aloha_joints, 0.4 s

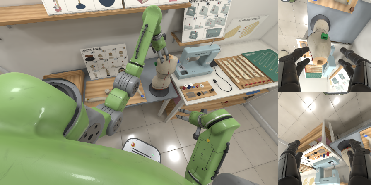R joints -5 -56 70 115 127 137 42, 371 -181 1028, 37 0 -93, 0 100 0, 126, tips 18 -74 147, 18 74 147, -18 74 147, -18 -74 147. L joints -3 25 64 44 71 -145 -67, 653 116 1166, 32 -22 -92, 69 72 6, 83, tips 18 50 146, 18 -49 146, -18 -50 147, -18 49 147. Torso joints 759. Base. Camera 96 27 1591, 48 21 -85, 40 -92 0
[-0.051, 0.428, 1.109, 0.762, 1.231, -2.529, -1.168, 0.66, 0.018, 0.050, 0.146, 0.018, -0.049, 0.146, -0.018, -0.050, 0.147, -0.018, 0.049, 0.147, -0.082, -0.972, 1.215, 2.015, 2.209, 2.390, 0.736, 1.00, 0.018, -0.074, 0.147, 0.018, 0.074, 0.147, -0.018, 0.074, 0.147, -0.018, -0.074, 0.147, 0.759, 0.000, 0.000, 0.000]

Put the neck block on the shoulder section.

[0.024, 0.094, 1.237, 1.011, 1.051, -2.542, -0.957, 0.51, 0.018, 0.040, 0.146, 0.018, -0.039, 0.146, -0.018, -0.039, 0.147, -0.018, 0.039, 0.147, -0.083, -0.993, 1.251, 1.998, 2.211, 2.385, 0.740, 1.00, 0.018, -0.074, 0.147, 0.018, 0.074, 0.147, -0.018, 0.074, 0.147, -0.018, -0.074, 0.147, 0.756, 0.000, 0.000, 0.000]
